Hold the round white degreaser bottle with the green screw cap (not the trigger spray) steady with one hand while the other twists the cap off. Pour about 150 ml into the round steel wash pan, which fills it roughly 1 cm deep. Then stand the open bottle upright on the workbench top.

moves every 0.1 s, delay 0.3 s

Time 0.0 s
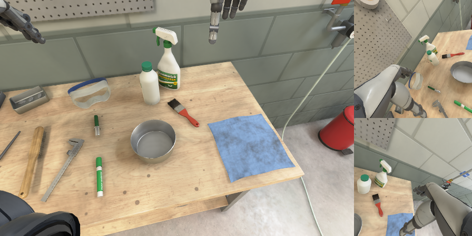C553 R525547348500600500528500596096t515488623i521606624m504606625r487607622l472604602e566521281 L422552327500600500473500404096t515512623i521394624m504394625r487393622l472396602e394550262

hold
L501502501500499499500
L502505503501498497500
L505511507502495494500
L507516510502493491500
L509522513503490488500
L512527517504488486500
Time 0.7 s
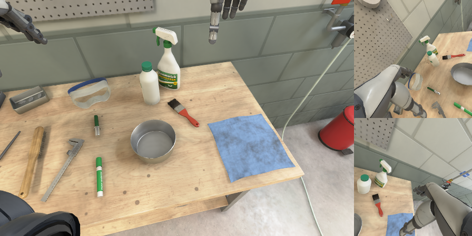C553 R525547348500600500528500596096t515488623i521606624m504606625r487607622l472604602e566521281 L423554329505600502477503403096t515512623i521394624m504394625r487393622l472396602e393552261

L514530519504486484500
L515532520505485482500
L515534520505485482500
L515533519505485482500e503516490
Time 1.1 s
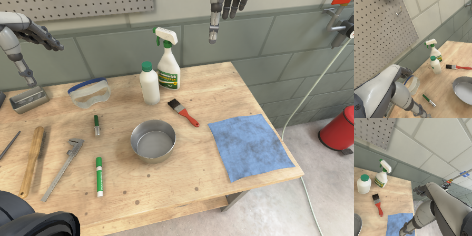C553 R525547348500600500528500596096t515488623i521606624m504606625r487607622l472604602e566521281 L429565336524597509495511401096t515512623i521394624m504394625r487393622l472396602e393557255

L515534520505484482500
L515534521506484482500
L515534520505485483500
L515534520505485482500
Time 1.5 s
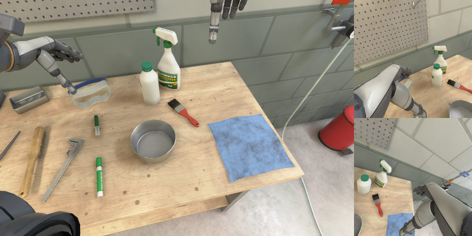C553 R525547348500600500528500596096t515488623i521606624m504606625r487607622l472604602e566521281 L437580346546586524522515404096t515512623i521394624m504394625r487393622l472396602e394564251

L514534520505484482500
L514535520505484482500e518543507
L515534520506485483500e531560505
L517534521505485483500e543565504
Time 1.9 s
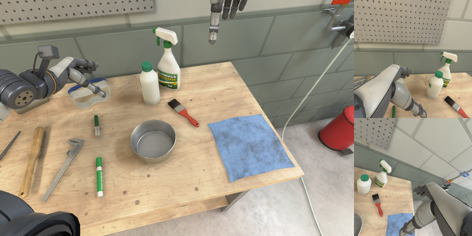C553 R525547348500600500529500596096t515488623i521606624m504606625r487607622l472604602e566521281 L445596356560567544549512414096t515512623i521394624m504394625r487393622l472396602e396569253

L518534522504487486500e550557505
L520535523503489488500e553548507
L519531521502492492500e547534509
L516526517501495495500e536522509
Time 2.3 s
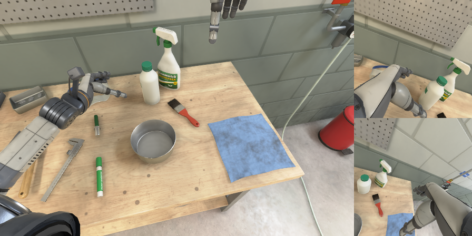C553 R525546348500600500528500596096t515488623i521606624m504606625r487607622l472604602e566521281 L452608365563550559566505425096t515512623i521394624m504394625r487393622l472396602e413594255

L512520514501497497500e526513508
L508514510
L505508506
hold
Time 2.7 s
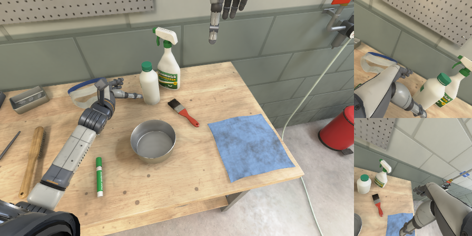C553 R525547348500600500529500596096t515488623i521606624m504606625r487607622l472604602e566521281 L460619373563542565572500431096t515512623i521394624m504394625r487393622l472396602e429605259

hold
hold
hold
L500501500t500499500i500501500m500501500r500501500l500501500
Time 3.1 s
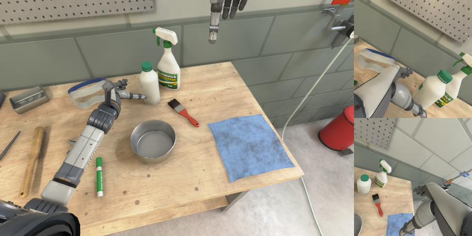C553 R525547348500600500528500596096t515488623i521606624m504606625r487607622l472604602e566521281 L461621374563542566572500431096t515512623i521394624m504394625r487393622l472396602e432606260

L502502502t500496501i500505501m500505500r500505500l500503502
L506504505t500495501i500507501
L510507509t500494501m500505500r500505500
L514509512i500502500m500501500r500504500l500504502
L517511515t500490502i500504501m500502500
L518512516t500497500i500502500
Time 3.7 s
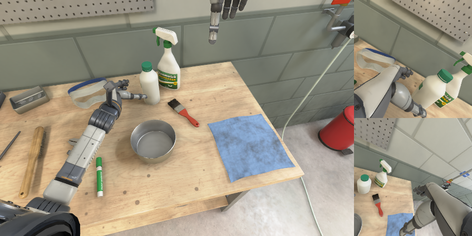C553 R525547348500600500528500596096t515488623i521606624m504606625r487607622l472604602e566521281 L463623376563542566572500431093t515508624i521401625m504398625r488398622l472398604e435607262

L517512515t500493501i500504501m500503500
L515511514t500504499i500498499m500502500
L512508510m500501500
L508504506
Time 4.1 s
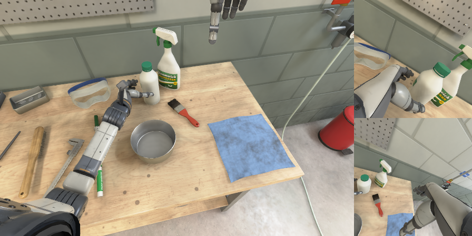C553 R525547348500600500528500596096t515488623i521606624m504606625r487607622l472604602e566521281 L470628383563542565572500431083t515500625i521404626m504401625r488401622l472402605e444608269

L504502503i500499500
hold
hold
hold
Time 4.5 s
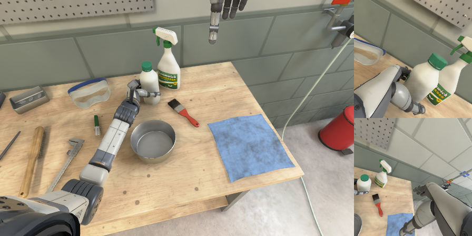C553 R525547348500600500528500596096t515488623i521606624m504606625r487607622l472604602e566521281 L475631386563542565572500431086t515504625i521402625m504402625r488401622l472402606e449608272

R501502498500503500500t500511501i500489501m500488500r500488500l500491504 Lt500495500i500506500m500505500r500505500
R502504495500506500500
R504507492500509500500t500513501i500487500m500488500r500489500l500493503 Li500505500m500505500r500505500
R506511490500513500500t500504501i500499500m500499500r500495500l500496502 Lt500496500i500505500m500505500r500505500
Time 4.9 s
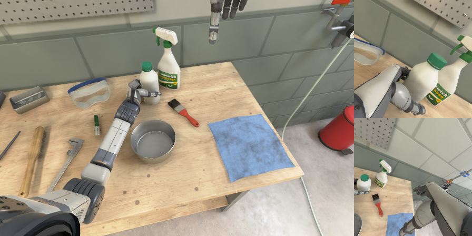C553 R525547348500600500530500595096t515491624i521602625m504603625r487604622l472602603e566521281 L475631387563542565572500431084t515503625i521404625m504403625r488402622l472402606e449608272

R508514486500518500500t500515501i500493501m500496500r500494500l501495502 Lt500496500i500506500m500505500r500505500
R509516483500522500500t500503500i500498500m500499500r500496500e502494497 Lt500496500i500505500m500505500r500505500l500497499
R510519481499524500500t500514500i500491500m500495500e500488495 Lt500496500i500499500m500505500r500505500
R510519480499525500500t500496499i500500499e497486494 Lt500496500m500505500r500505500
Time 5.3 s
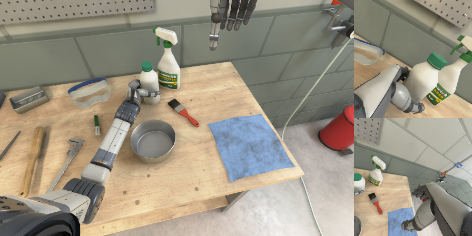C553 R528551343500600500548500587074t515504625i521592626m504594625r488592622l472593607e568522281 L475631387563542565572500431071t515497625i521411625m504410625r488410622l472402606e449608272

R510519480500525500500t500506499i500497500m500496500e495487495 Lt500494500i500504500m500501500r500505500l500501500
R510519480500526499500t500493499i500503500m500499500e494488496 Lt501481499i500512500m500504499l500501501
R510519480500526500500e493488496 Lt502469496i500518499m500508499r500504500l500502501
R510519480499525500500e492489496 Lt502466495i500517499m500509499r500504500l500502501
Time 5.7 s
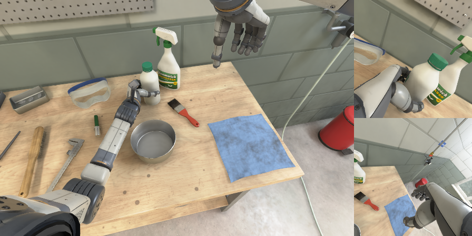C553 R532560335500600500577500564063t515510625i521587625m504589625r488589622l473591608e568516278 L475631387563542565572500431068t515495624i521412625m504413625r488415622l472401605e449608272

R510519480499525500500e493493498 Lt502466494i499519498m500511499r500505500l500501500
R510518481500525500500e494495499 L499499500t501466494i499520498m500512499l500501500
R511519480500526500500e495496499 L499496500l500502501
R510519480500526500500 L499492499r500505500l500503501
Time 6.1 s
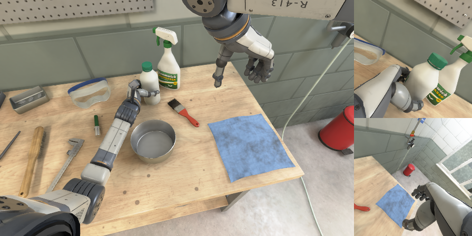C553 R536568326500600500595500530068t515505624i521589626m504589625r488589622l473591608e565512277 L475631387563542565572500431062t516491624i521415625m504414625r487415622l472404607e449608272

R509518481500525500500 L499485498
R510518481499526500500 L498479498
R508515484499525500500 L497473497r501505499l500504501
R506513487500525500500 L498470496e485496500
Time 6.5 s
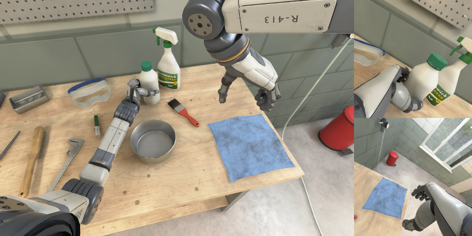C553 R541577317500600501600500491068t515505624i521589626m504589625r488589622l473591608e564512277 L474628386563543565572500431061t514491625i520416625m504415625r487417622l473409608e448608271

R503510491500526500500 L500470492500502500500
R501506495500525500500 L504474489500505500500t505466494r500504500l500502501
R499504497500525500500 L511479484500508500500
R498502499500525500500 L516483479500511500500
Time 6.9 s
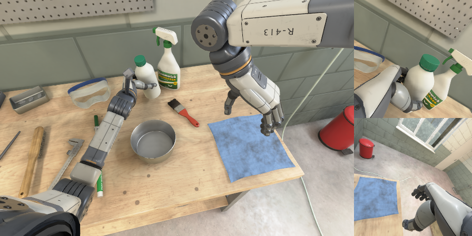C553 R543582311500600500589500454068t515505624i521589626m504589625r488589622l473591608e566516279 L474616384563543565572500430061t513491624i520416625m504415626r488418621l472412609e442607271

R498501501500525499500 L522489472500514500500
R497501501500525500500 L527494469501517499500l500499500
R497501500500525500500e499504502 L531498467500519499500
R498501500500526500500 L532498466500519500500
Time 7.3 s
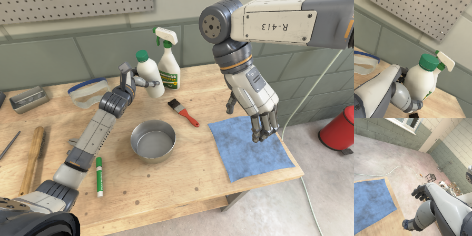C553 R543584311500600500565500424068t515505624i521589626m504589625r488589622l473591608e564520281 L481609374572543554560500420061t515491625i520416625m504415626r487419622l472414610e433604268

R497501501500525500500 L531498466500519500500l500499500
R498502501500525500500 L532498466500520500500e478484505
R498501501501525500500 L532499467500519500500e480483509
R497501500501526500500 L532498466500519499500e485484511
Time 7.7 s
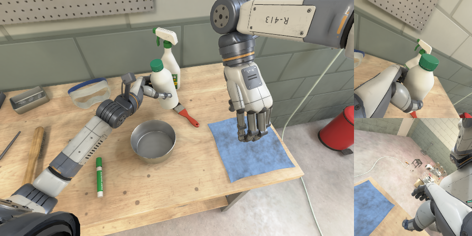C553 R541584311500600499531499405068t515505624i521589626m504589625r488589622l473591608e565523282 L495608359585543532535500406061t515491625i520416625m504415626r487419622l472412610e424600266

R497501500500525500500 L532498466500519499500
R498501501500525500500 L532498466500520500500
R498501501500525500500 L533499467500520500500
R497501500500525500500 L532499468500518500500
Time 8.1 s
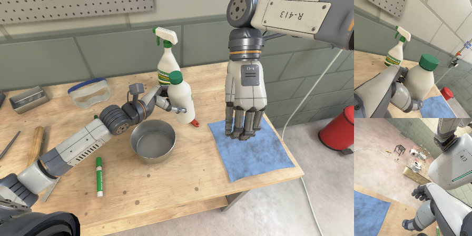C553 R540584311500600500493500400068t515505624i521589626m504589625r488589622l473591608e568524282 L509608343590542506507500400061t515491625i520416625m504415626r487419622l472412610e417594270

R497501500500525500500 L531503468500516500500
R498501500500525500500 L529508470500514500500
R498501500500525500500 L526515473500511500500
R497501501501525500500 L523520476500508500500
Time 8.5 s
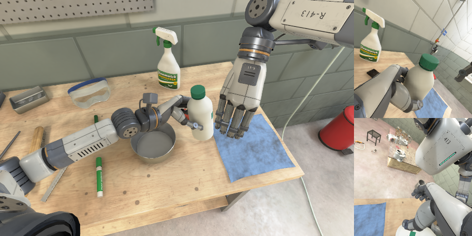C553 R539585312500600500456500410068t515505624i521589626m504589625r488589622l473591608e574524279 L523608327589543481479500402061t515491625i520416625m504415626r487419622l472412610e418590277

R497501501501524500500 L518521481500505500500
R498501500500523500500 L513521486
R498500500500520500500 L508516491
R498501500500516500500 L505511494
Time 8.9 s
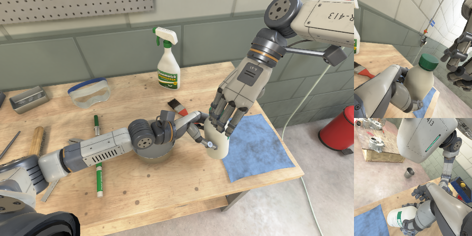C553 R538586312500600500426500433068t515505624i521589626m504589625r488589622l473591608e581523275 L534617316585543470467500406061t515491625i520416625m504415626r487419622l472412610e423594278

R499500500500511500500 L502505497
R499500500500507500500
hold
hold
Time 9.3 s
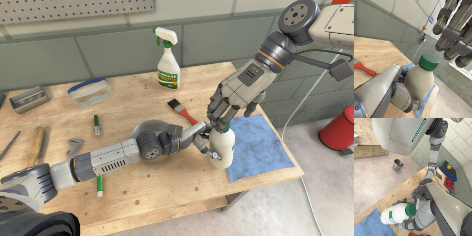C553 R537586312500600500411500453068t515505624i521589626m504589625r488589622l473591608e585521272 L536622313585543470467500406061t515491625i520416625m504415626r487419622l472412610e426597275

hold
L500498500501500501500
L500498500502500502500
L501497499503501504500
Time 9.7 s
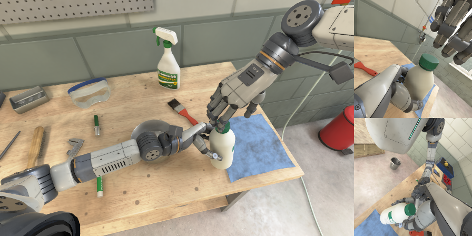C553 R537586313500600500410500456068t515505624i521589626m504589625r488589622l473591608e586521271 L536622313585543470467500406061t515491625i520416625m504415626r487419622l472412610e426597275

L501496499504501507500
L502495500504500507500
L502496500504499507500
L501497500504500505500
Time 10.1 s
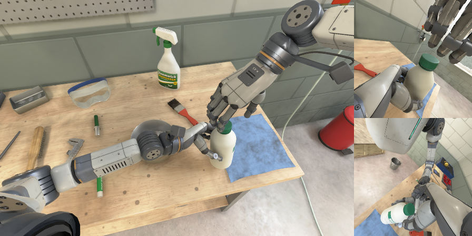C553 R537586313500600500410500456068t515505624i521589626m504589625r488589622l473591608e586521271 L536621313582550471466502406061t515491625i520416625m504415626r487419622l472412610e427598275

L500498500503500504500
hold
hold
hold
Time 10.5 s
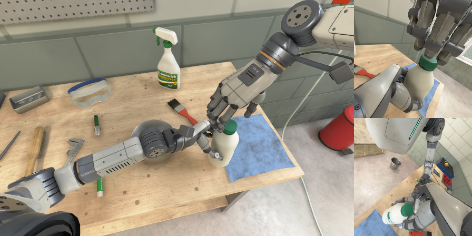C553 R537586313500600500410500456068t515505624i521589626m504589625r488589622l473591608e586521271 L537621313578558475466504406061t515491625i520416625m504415626r487419622l472412610e429600274

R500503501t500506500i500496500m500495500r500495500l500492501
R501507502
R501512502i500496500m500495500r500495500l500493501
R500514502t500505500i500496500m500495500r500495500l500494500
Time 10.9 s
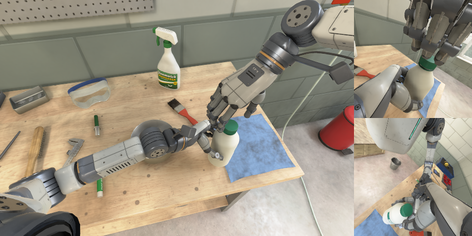C553 R537586313500600500410500456067t515506624i521588626m504588625r488588622l473589609e586521271 L537621313577558475466504406061t515491625i520416625m504415626r487419622l472412610e429600274

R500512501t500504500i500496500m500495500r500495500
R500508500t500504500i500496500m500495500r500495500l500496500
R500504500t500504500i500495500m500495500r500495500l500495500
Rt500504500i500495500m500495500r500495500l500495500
